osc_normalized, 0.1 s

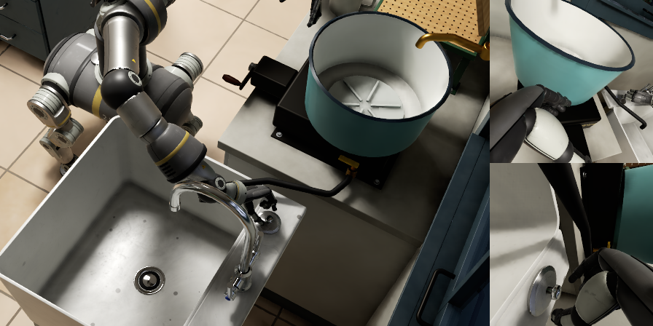R 764 -418 350, 70 -10 -71, 14 99 0, 26, tips 13 12 104, 13 65 105, 5 37 63, -8 34 56, -18 33 50. L 578 60 568, -21 -84 -50, -94 3 35, 81, tips 13 10 103, 18 -89 104, 3 -89 105, -11 -90 102, -24 -88 86. Camera 992 -1265 1896, -19 52 -84, 88 47 9

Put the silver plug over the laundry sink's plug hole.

[0.000, -0.001, -0.024, 0.000, 0.000, 0.000, 0.42, 0.004, 0.023, 0.000, -0.002, -0.018, -0.001, 0.000, 0.000, 0.000, 0.000, 0.000, 0.000, 0.000, 0.000, 0.000, 0.000, 0.000, 0.000, 0.000, 0.000, 0.000, -1.00, 0.000, 0.000, 0.000, 0.000, 0.000, 0.000, 0.000, 0.000, 0.000, 0.000, 0.000, 0.000, 0.000, 0.000, 0.000]
